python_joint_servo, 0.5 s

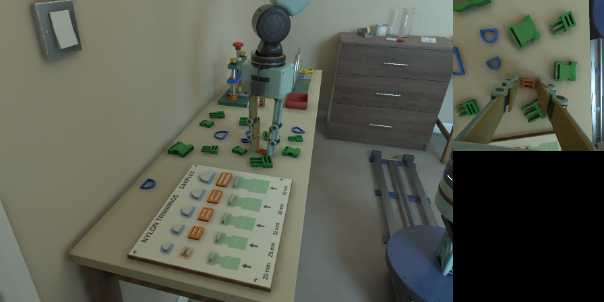R joints -21 40 103 0 37 -52, 746 279 26, 0 0 -100, -96 29 1, 40. Torso joints 20. Camera 605 1148 484, 24 -84 -48, -96 -28 1
arm.servo_j([-0.370, 0.701, 1.804, 0.005, 0.641, -0.912])
arm.gripper.move(0.040)
torso.move(0.020)

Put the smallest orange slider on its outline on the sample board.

arm.servo_j([-0.370, 0.702, 1.806, 0.005, 0.635, -0.912])
arm.gripper.move(0.023)
